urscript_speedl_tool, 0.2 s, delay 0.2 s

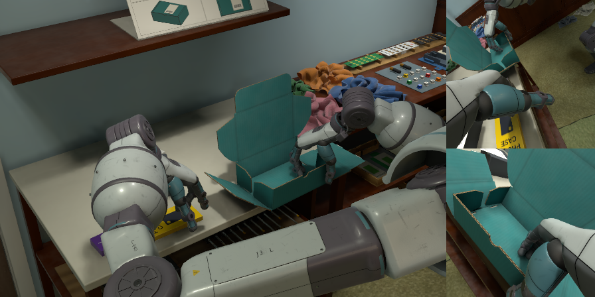R 240 907 1330, 5 100 -4, -83 7 55, 67, tips 21 11 153, 29 96 154, 6 99 154. L -128 845 1073, -11 99 -9, -77 -14 -63, 33, tips 92 -57 138, 25 -143 147, 7 -78 139. Base. Camera 1732, -1 52 85, 100 2 0

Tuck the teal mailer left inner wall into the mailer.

speedl(in_tool([0.000, 0.000, 0.000, 0.00, 0.00, 0.00]), a=5) # right
rq_move(112) # right
set_thumb([0.000, 0.000, 0.000]) # right
set_index([0.000, 0.000, 0.000]) # right
set_middle([0.000, 0.000, 0.000]) # right
speedl(in_tool([0.000, 0.000, 0.000, 0.00, 0.00, 0.00]), a=5) # left
rq_move(73) # left
set_thumb([-0.015, 0.017, -0.007]) # left
set_index([0.000, 0.000, 0.000]) # left
set_middle([0.004, 0.000, -0.013]) # left
set_base([0.000, 0.000, 0.00])
